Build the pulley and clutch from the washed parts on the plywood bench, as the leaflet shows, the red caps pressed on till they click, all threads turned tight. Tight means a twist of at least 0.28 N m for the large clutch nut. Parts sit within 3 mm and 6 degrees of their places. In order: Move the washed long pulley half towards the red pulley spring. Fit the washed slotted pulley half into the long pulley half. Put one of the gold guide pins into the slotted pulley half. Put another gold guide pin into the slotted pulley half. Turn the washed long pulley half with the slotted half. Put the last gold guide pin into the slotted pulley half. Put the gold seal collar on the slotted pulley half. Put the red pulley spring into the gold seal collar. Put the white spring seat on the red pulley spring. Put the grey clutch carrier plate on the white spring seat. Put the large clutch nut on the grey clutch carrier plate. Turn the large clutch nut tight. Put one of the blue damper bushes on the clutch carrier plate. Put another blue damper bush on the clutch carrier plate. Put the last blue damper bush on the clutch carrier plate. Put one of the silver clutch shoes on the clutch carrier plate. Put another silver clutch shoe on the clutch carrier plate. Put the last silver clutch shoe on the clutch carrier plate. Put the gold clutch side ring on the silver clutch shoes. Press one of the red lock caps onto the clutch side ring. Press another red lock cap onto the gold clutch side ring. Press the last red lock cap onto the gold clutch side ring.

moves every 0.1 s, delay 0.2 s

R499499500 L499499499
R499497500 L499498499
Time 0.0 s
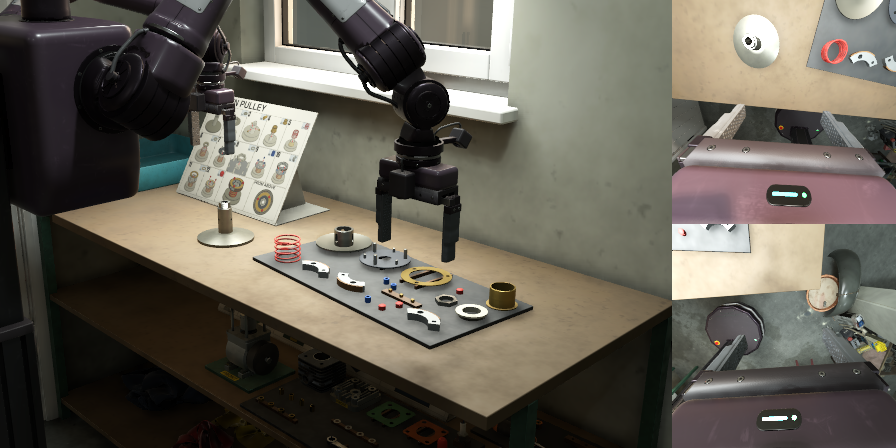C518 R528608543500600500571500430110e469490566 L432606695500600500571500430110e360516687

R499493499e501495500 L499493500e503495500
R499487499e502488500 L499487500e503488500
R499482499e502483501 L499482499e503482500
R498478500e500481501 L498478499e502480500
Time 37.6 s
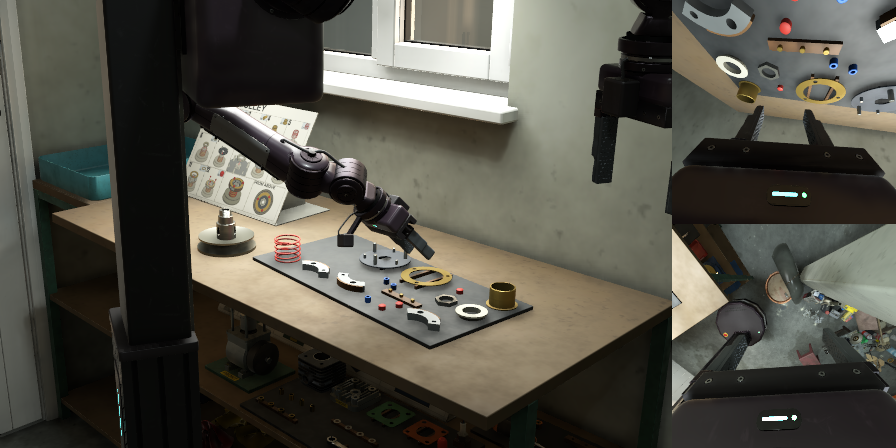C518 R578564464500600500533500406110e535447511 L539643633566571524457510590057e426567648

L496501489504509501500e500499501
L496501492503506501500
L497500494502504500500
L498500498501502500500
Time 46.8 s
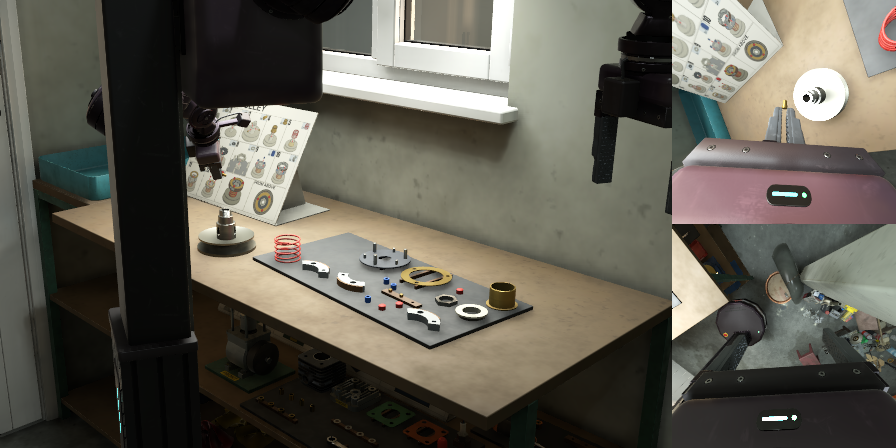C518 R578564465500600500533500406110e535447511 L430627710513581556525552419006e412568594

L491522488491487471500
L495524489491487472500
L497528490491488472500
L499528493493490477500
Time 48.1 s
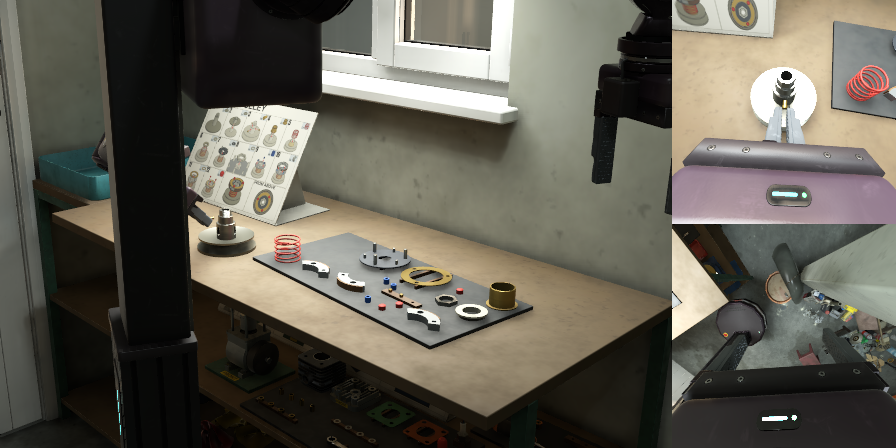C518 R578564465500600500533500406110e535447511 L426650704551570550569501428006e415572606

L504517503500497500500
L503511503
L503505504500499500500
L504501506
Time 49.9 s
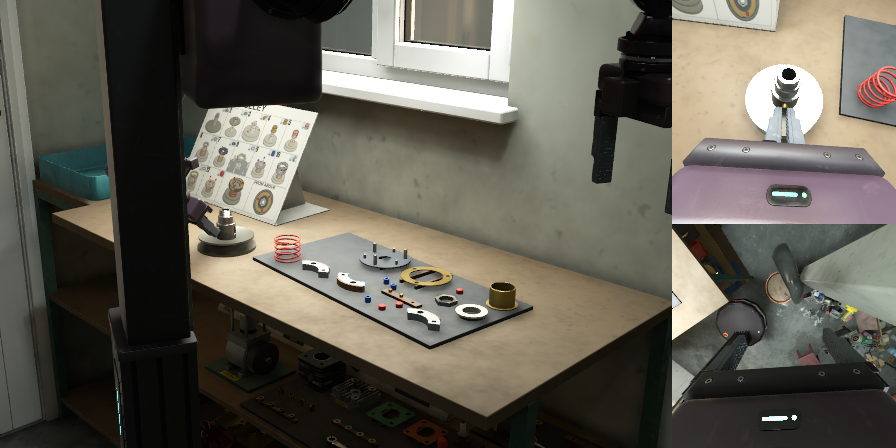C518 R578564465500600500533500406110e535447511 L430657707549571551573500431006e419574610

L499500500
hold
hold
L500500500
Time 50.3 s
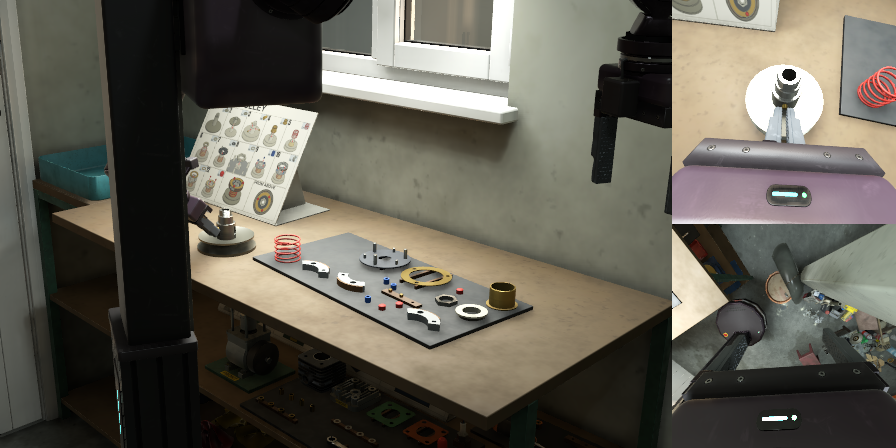C518 R578564465500600500533500406110e535447511 L430657707549571551572500431006e419574610

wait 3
L500500500
hold
L500500501
L500500501
L500500501
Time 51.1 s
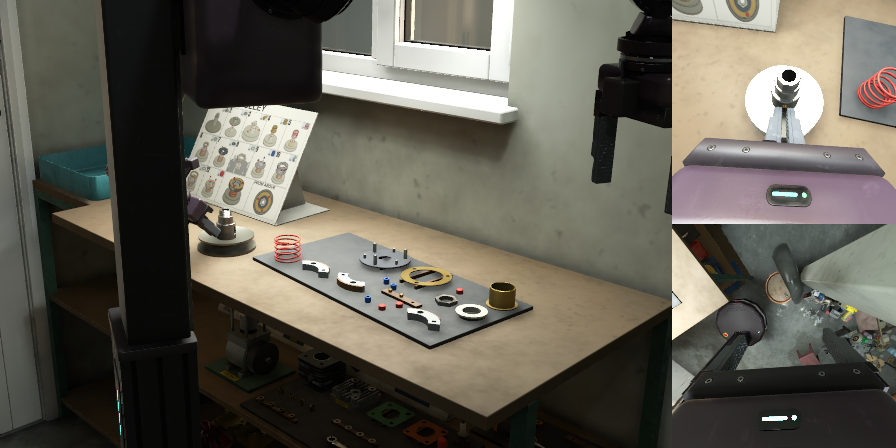C518 R578564465500600500533500406110e535447511 L430657707549571551572500431006e419574610

L500500501
L500500501
hold
hold
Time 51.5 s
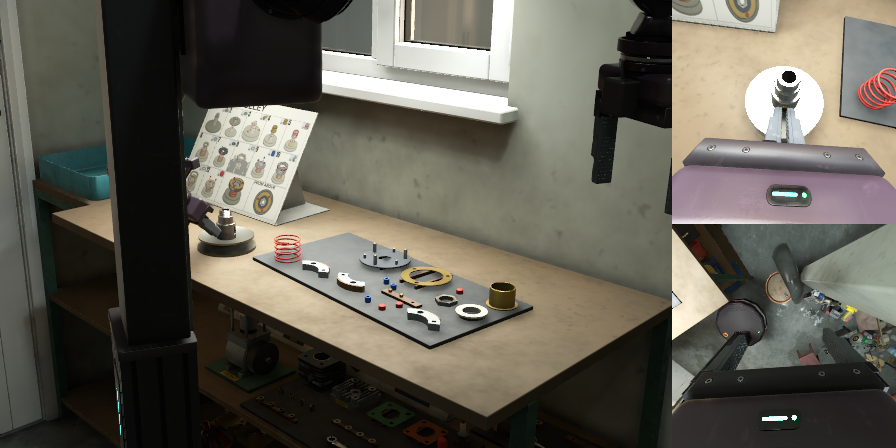C518 R578564465500600500533500406110e535447511 L430657708549571551572500431006e419574610

L500500501500500500510
hold
hold
hold
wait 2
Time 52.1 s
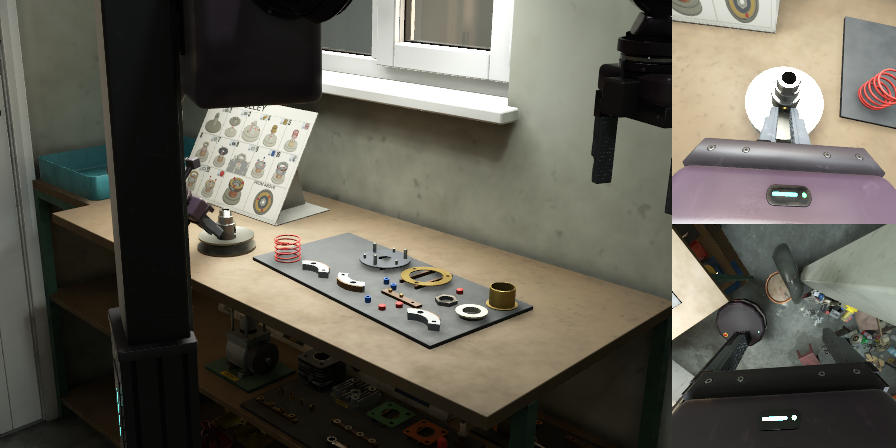C518 R578564465500600500533500406110e535447511 L431657708549571551572500431016e419574610

L497499499
L494499496
L493500495
hold
hold
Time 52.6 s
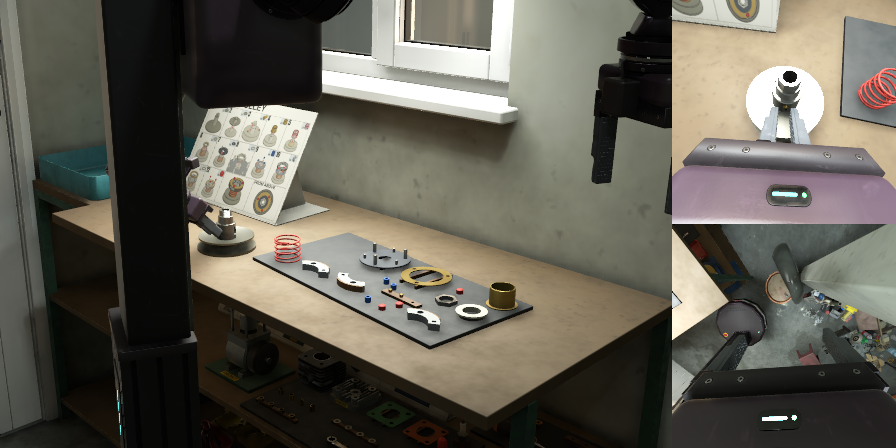C518 R578564465500600500533500406110e535447511 L429657707549571551572500431016e418574610

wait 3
L499500500500500500484
hold
hold
L500499499
hold
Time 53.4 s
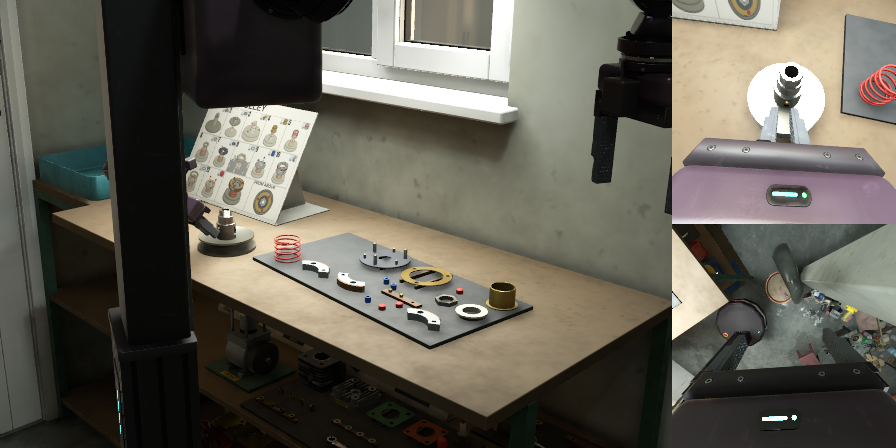C518 R578564465500600500533500406110e535447511 L429657707549571551572500431016e418574610

hold
hold
hold
L500500501
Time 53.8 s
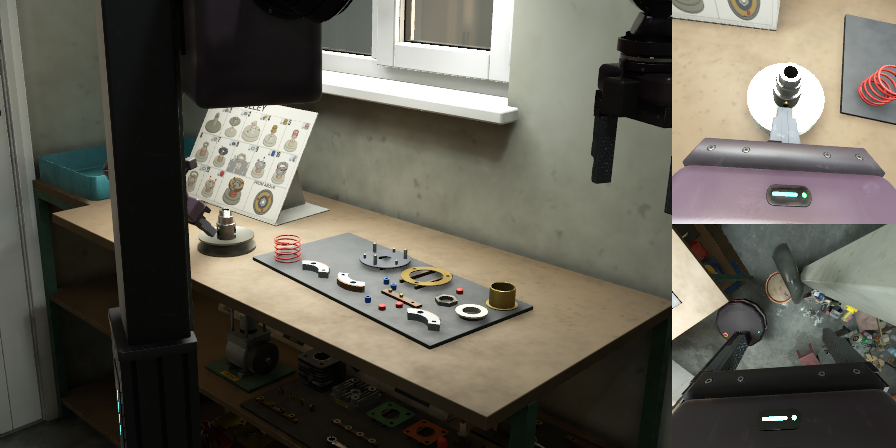C518 R578564465500600500533500406110e535447511 L429657707549571551572500431000e418574610

L501500502
L503499503
L503499503
hold
L500500501
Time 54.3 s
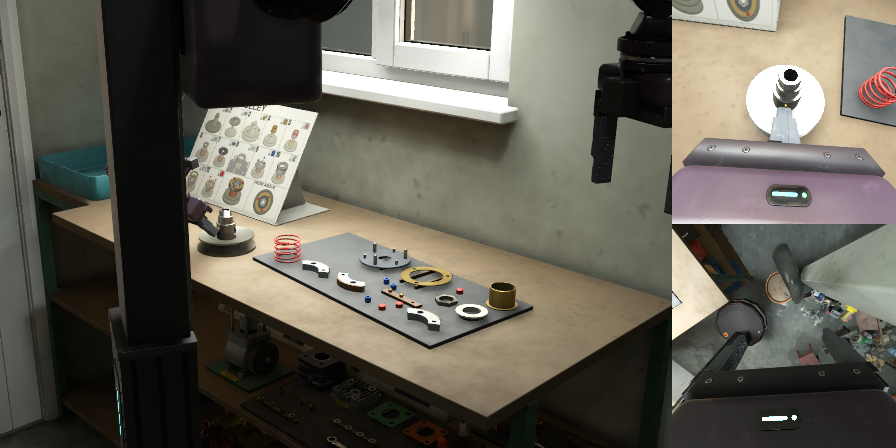C518 R578564465500600500533500406110e535447511 L430657708549571551572500431000e419574611

hold
hold
hold
L497496498
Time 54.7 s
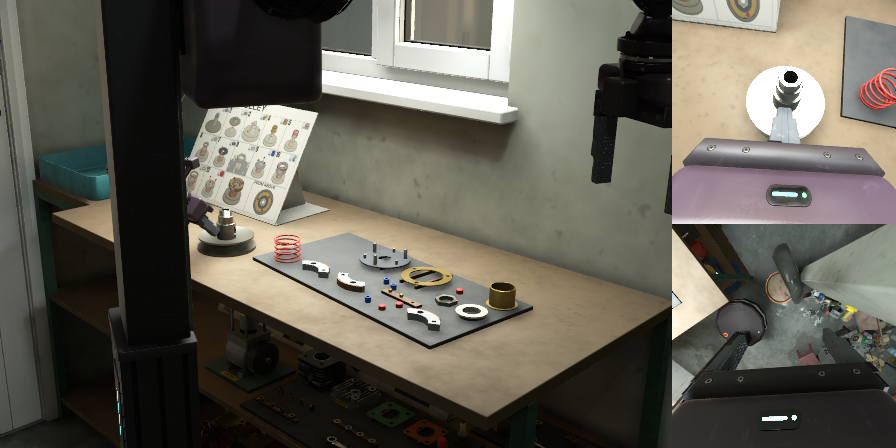C518 R578564465500600500533500406110e535447511 L430657708549571551572500431000e419574611

L494489495
L494474494
L497459496
L500457498501501500500
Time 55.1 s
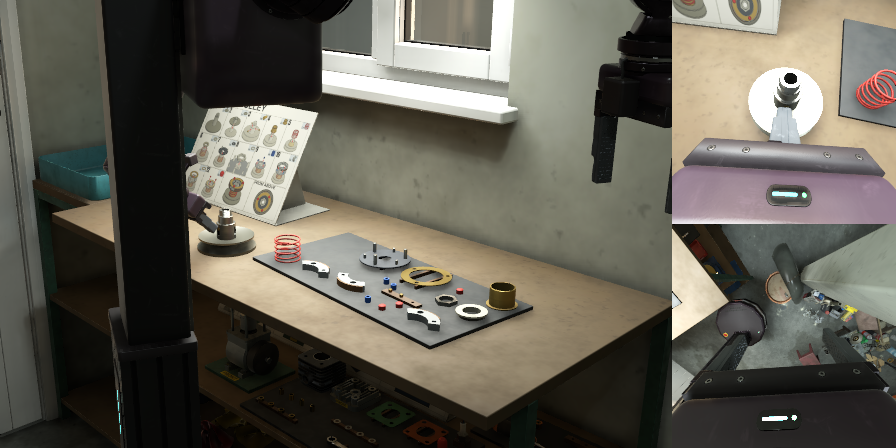C518 R578564465500600500533500406110e535447511 L429652707549571551572500431000e418573607

L503465500501502501510e499498491
L506477502502503502506
L511488504504506503510
L520495507507511505500
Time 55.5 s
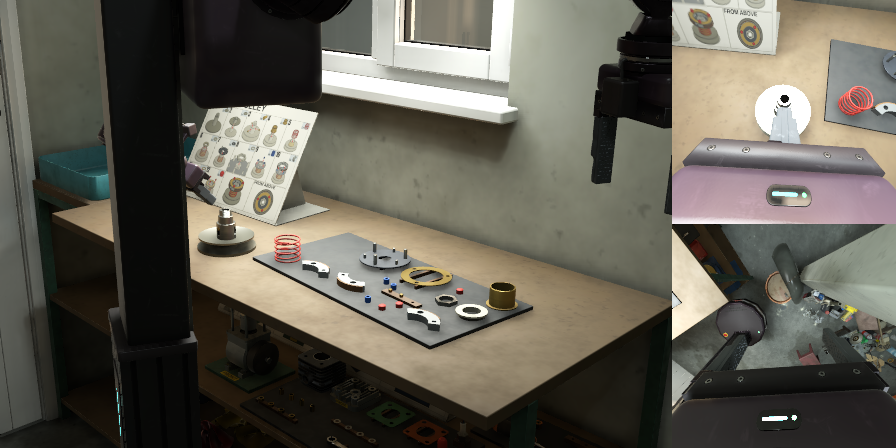C518 R578564464500600500533500406110e535447511 L430636707548571551571503429000e417572602

L531498512510515508517
L541500514512519511500
L548501514514523513506
L550501512516524514500e507505512
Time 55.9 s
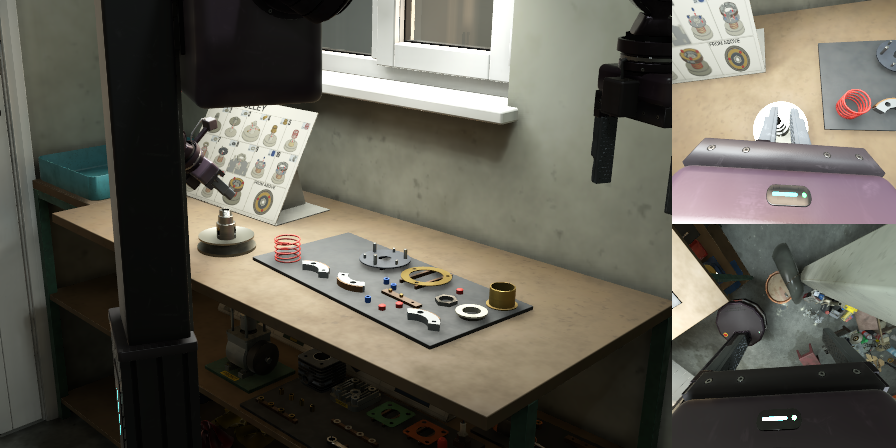C518 R578564465500600500533500406110e535447511 L444635711551570550552521417017e417573605

L551501510517524514500e508505510
L552500506517524513500e506504510
L552499501517525513500e504503509
L552500497518525513500
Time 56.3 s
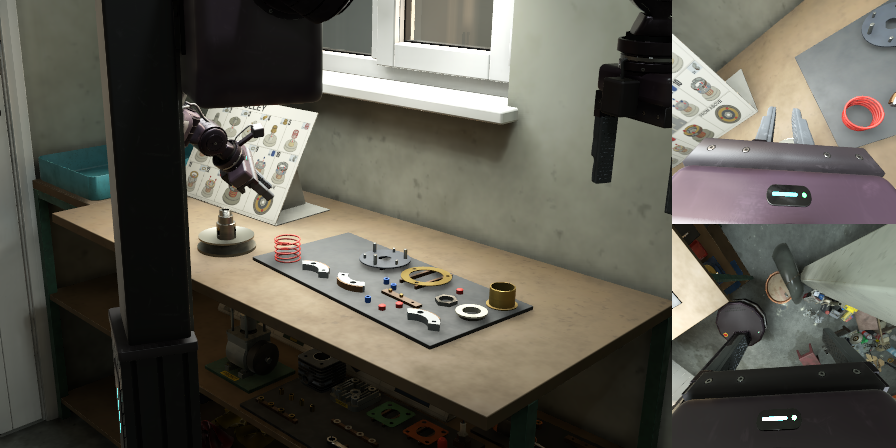C518 R578564465500600500533500406110e535447511 L467636716555569547512549414022e420575610

L552500493518525513500
L551500489519525513500
L550500484519525513500
L549500480519526512500
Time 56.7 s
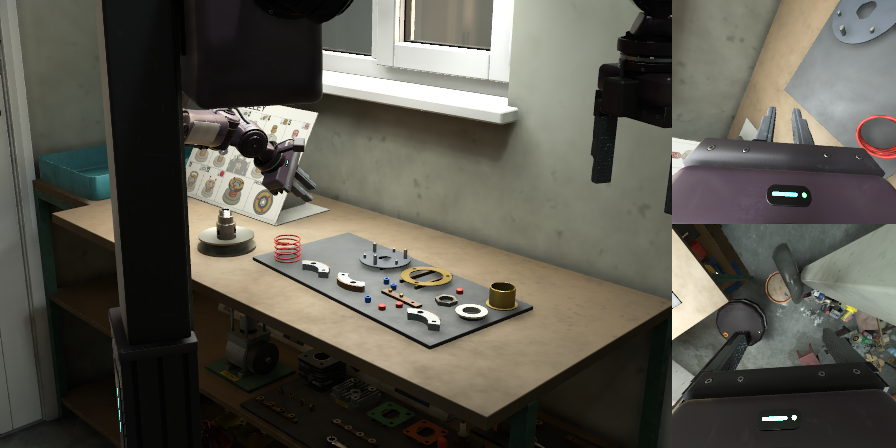C518 R578564465500600500533500406110e535447511 L490636713559568544470569434022e421576613

L546502476520526512500e502500506
L543502471521526512500e501500504
L542503466521527512500e499499505
L537504462521527511500e497498506
